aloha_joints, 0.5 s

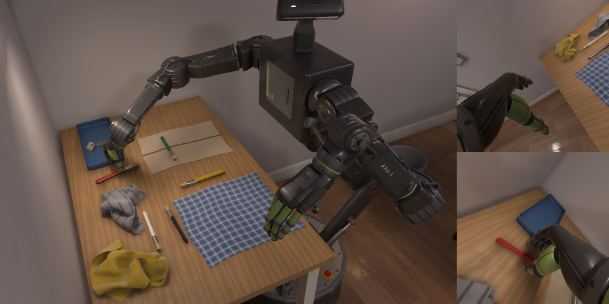R joints 84 15 -105 52 -118 89 -63, 632 -230 825, 1 0 -100, 25 -97 0, 40, tips 15 20 124, 21 74 125, 4 75 125, -13 75 122, -27 77 110. L joints -8 70 52 120 81 -102 15, 338 457 1065, 0 0 -100, -100 0 0, 96, tips 15 12 123, 21 -106 124, 4 -106 125, -13 -107 122, -28 -104 102. Torso joints 379. Base. Camera 677 915 1672, -31 -73 -60, -91 42 -4
[-0.136, 1.230, 0.913, 2.099, 1.412, -1.777, 0.254, 1.00, 0.015, 0.012, 0.123, 0.021, -0.106, 0.124, 0.004, -0.106, 0.125, -0.013, -0.107, 0.122, -0.028, -0.104, 0.102, 1.474, 0.268, -1.839, 0.904, -2.057, 1.549, -1.093, 0.41, 0.015, 0.020, 0.124, 0.021, 0.074, 0.125, 0.004, 0.075, 0.125, -0.013, 0.075, 0.122, -0.027, 0.077, 0.110, 0.379, 0.000, 0.000, 0.000]

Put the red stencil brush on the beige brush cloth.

[-0.136, 1.229, 0.913, 2.099, 1.412, -1.777, 0.254, 1.00, 0.015, 0.012, 0.123, 0.021, -0.106, 0.124, 0.004, -0.106, 0.125, -0.013, -0.107, 0.122, -0.028, -0.104, 0.102, 1.452, 0.263, -1.846, 0.887, -2.065, 1.527, -1.088, 0.41, 0.015, 0.019, 0.124, 0.021, 0.074, 0.125, 0.004, 0.075, 0.125, -0.013, 0.075, 0.122, -0.027, 0.077, 0.110, 0.379, 0.000, 0.000, 0.000]
